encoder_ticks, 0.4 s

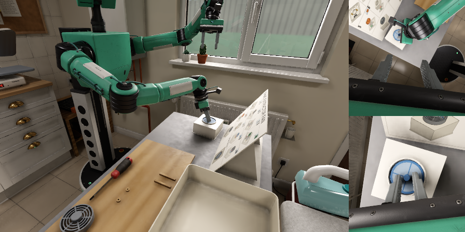R joints 75 21 -82 81 -120 74 47, 727 -49 82, 36 10 -93, 24 -97 -1, 21. L joints 101 21 -67 72 -79 99 -23, 673 53 433, 6 -37 -93, -98 -19 1, 56. Torso joints 665. Base. Camera 810 -886 525, -28 84 -47, 94 33 3
2906,2290,1112,2970,688,2891,2588,21,3191,2288,1289,2865,1149,3171,1787,56,665,0,0,2048

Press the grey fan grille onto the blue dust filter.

2909,2291,1115,2972,691,2894,2588,24,3192,2288,1289,2866,1149,3171,1788,56,665,0,0,2048
